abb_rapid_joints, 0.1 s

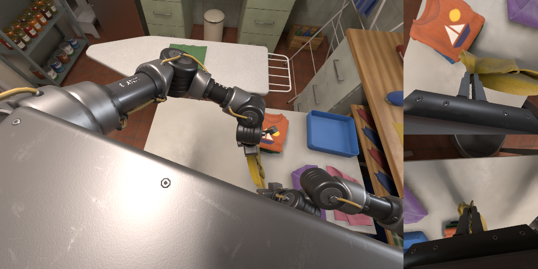R joints 40 37 -90 132 -70 -66 143, 280 -159 934, 27 22 -94, -41 91 9, 6. L joints 66 -2 -105 87 -61 -36 105, 440 -67 935, 24 -19 -95, -90 -41 -15, 7. Torso joints 945. Base. Camera 108 22 1619, 41 16 -90, 36 -93 0
T_ROB_R: MoveAbsJ [39.7,36.9,-90.3,131.9,-70.4,-65.8,142.9], vmax, fine, tool0;
T_ROB_R: g_MoveTo 6.1;
T_ROB_L: MoveAbsJ [66.2,-2.3,-104.9,86.8,-61.1,-36.1,105.3], vmax, fine, tool0;
T_ROB_L: g_MoveTo 6.8;
Set_torso [945.1];
Set_base [0.0,0.0,0.0];

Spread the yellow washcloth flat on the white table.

T_ROB_R: MoveAbsJ [36.7,40.6,-84.4,134.9,-62.3,-65.5,127.6], vmax, fine, tool0;
T_ROB_R: g_MoveTo 1.1;
T_ROB_L: MoveAbsJ [69.1,-1.6,-105.2,92.3,-67.3,-38.8,116.2], vmax, fine, tool0;
T_ROB_L: g_MoveTo 7.1;
